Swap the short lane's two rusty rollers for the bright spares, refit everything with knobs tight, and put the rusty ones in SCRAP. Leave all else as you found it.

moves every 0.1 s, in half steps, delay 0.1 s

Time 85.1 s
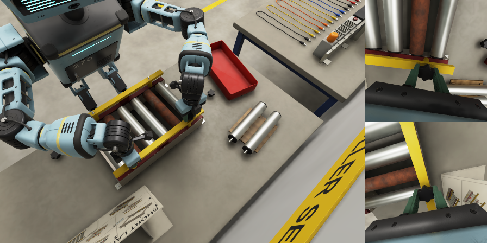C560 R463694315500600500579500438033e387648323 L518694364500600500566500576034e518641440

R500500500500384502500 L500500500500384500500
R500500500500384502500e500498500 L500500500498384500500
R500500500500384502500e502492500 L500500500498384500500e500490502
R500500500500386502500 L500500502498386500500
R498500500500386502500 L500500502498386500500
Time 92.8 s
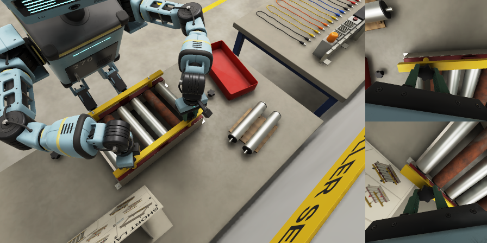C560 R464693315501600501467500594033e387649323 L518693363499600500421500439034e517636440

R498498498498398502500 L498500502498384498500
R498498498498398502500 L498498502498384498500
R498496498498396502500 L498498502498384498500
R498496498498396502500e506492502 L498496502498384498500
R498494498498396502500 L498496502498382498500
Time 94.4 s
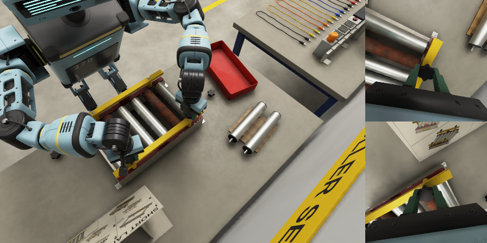C560 R463688315500600500407500462033e388647323 L518688364501600500579499439034e514627440

R458480488500534500500e462484486 L522478522500542500500
R432502480500558500500 L538496536500568500500
R410520474500578500500 L548510546502590500500
R398534470502588502500 L552522552502602500500
R396534470502592500500e396516482 L554524552502606500500
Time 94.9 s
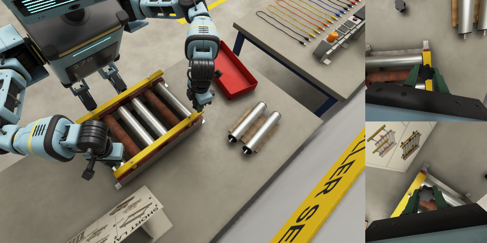C560 R443689309500600500402500519033e368648317 L528687374500600500522500403034e520629451

R396538472500592500500 L554530552502606500500e530538550
R400540472500588500500 L550536552502602500500e534564546
R402542472500588502500 L552542552500602500500
R406544472500586502500 L554550552500602500500
R402548472500586500500 L552564550500602500500
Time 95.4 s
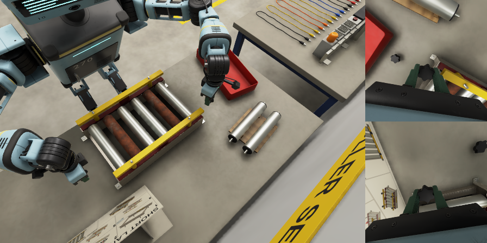C560 R416701301500600500449500586033e341653317 L543698389500600500432500427034e528642464

R400550470500588500500 L552578550502600498500
R402554472500586500500 L544588542500586498500
R404558472500584500500 L530592528500558500500
R414558474500576500500 L516586516500532500500
R434556482500556500500 L506570506
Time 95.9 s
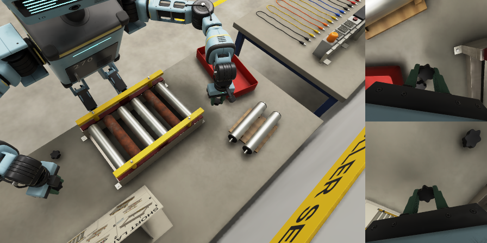C560 R390716294500600500526500597033e319658323 L552721398500600500401500484034e531654471

R460554488500534500500 L502546500
R484554496500516500500 L500522500500500500500
R496544500
R500524500 L500504500
hold
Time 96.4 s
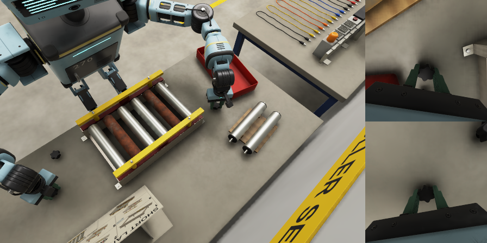C560 R384727292500600500541500591033e316661325 L553727399501600500401500485034e530656470

hold
R502506500500500502519 L500504500502500500519
hold
L500504498500500500500
R500500500
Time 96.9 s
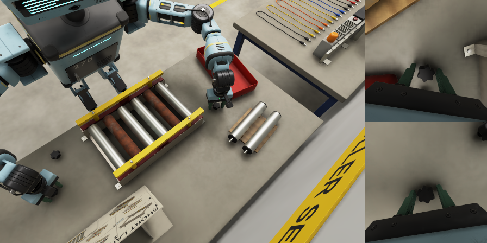C560 R385728292500600500541500591052e316661325 L553727398501600500401501485053e530657470

R500492500e500488498 L500482500
R500478498e498486500 L500450500e502470506
R500464498 L494418496500502500500
R498456500 L482396486500506500500
R504450510502496500500 L466398470500514500494
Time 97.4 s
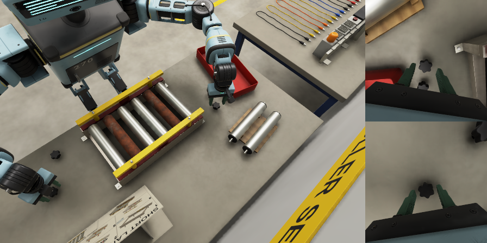C560 R384721292500600500541501591052e316659325 L551712397501600500401501488053e530649471

R516446528502490500500 L448408452500524500500
R532444548500484500494 L434424436502532500500
R546444574500476500500 L422440428502536500500
R554446590500470500500 L416454422500538500500e474474428
R558454596500468500500 L416466420500538500500e468478426
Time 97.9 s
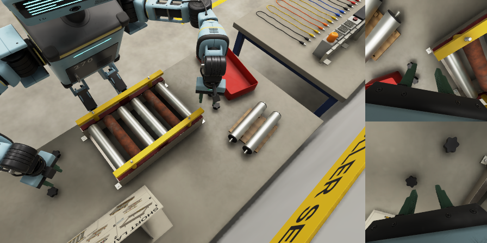C560 R394706308500600500524500597046e319655323 L533692380501600500401501517047e526640456

R560458600500468500500 L414472418500540500500e462482422
R560464602502466500500 L412484418502540500500e456492420
R562464600502466500500 L410488416500542500500e448492414
R562468602502466500500 L410496416500542502500
R562472602502466500500e592478482 L414504418500540500500
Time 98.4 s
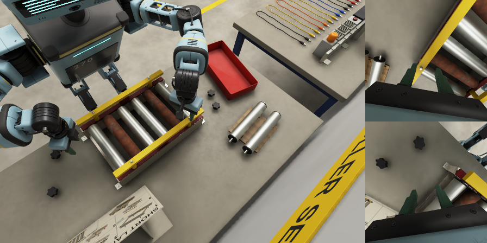C560 R411696336500600500492500600046e337652317 L509687357500600500416500554047e512638433

R562472602500466500500 L414510420498538500500
R562474604500466500500 L424520430500534500500
R564478606502464500500 L446526448500526500500
R564482606502464500500e622480514 L468534468498516500500
R564486606500466498500e620478524 L488540486
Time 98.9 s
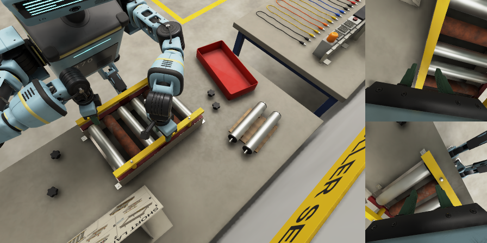C560 R428689364499600500460500592046e369646317 L491693340500600500433500575047e497642417

R562492604500466498500e618478534 L498540498
R562500602502466500500 L500536500500500500500
R554512590502470500500 L502524500500500500467
R540528568500478500500 L500512500
R524540540500486500500
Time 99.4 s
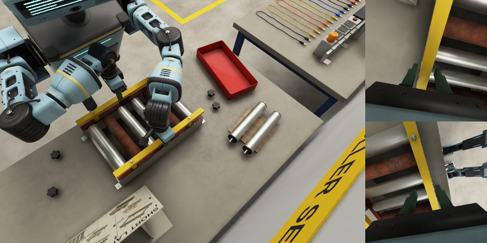C560 R443691389499600499436500577046e397644328 L491701340500600500434500575028e497646416

R510542516
R502538502
R498534500
R500524500502500498467
R500512500
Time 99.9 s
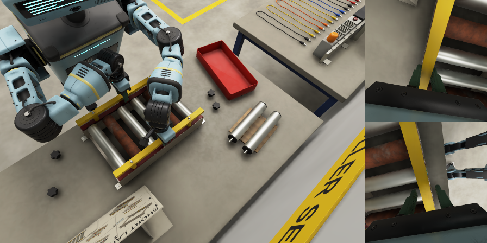C560 R444701391500600500434500575036e400650329 L491701340500600500434500575024e497646416

hold
hold
hold
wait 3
R500478500 L498478502
R500456500 L498456502
